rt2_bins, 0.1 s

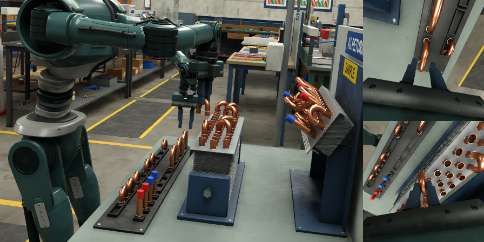R 443 22 264, 0 0 -100, 60 80 0, 15. L 340 374 100, 0 0 -100, -100 0 0, 29. Base. Camera 626 -1542 536, -15 97 -21, 98 17 6

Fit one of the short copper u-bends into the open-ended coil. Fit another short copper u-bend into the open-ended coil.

0 138 124 126 128 127 134 255 128 128 128 128 128 128 187 128 128 128
